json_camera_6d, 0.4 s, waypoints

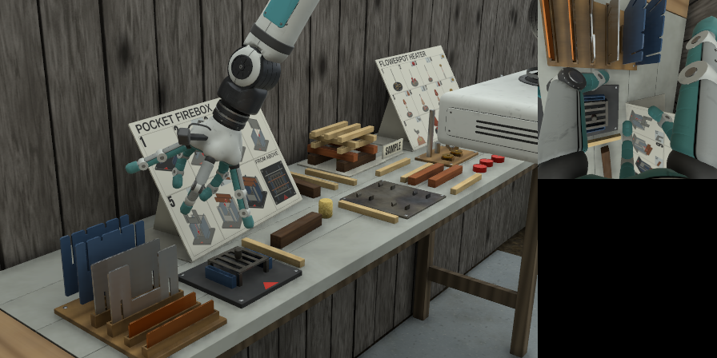R -140 28 1215, -46 84 30, -1 -34 94, 80, tips 0 -55 147, 111 -36 131, 25 35 147, -27 37 147, -111 -36 130. Base. Camera 596, -1 -95 -32
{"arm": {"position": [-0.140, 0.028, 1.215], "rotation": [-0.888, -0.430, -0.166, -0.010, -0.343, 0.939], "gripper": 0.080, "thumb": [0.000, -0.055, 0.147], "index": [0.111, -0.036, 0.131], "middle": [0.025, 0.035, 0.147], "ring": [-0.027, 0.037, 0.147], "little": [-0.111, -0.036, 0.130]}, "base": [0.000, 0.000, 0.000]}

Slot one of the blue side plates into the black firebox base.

{"arm": {"position": [-0.171, 0.024, 1.205], "rotation": [-0.875, -0.369, -0.314, -0.189, -0.337, 0.922], "gripper": 0.046, "thumb": [0.000, -0.038, 0.147], "index": [0.113, -0.037, 0.130], "middle": [0.014, 0.021, 0.147], "ring": [-0.016, 0.021, 0.147], "little": [-0.113, -0.037, 0.129]}, "base": [0.000, 0.000, 0.000]}
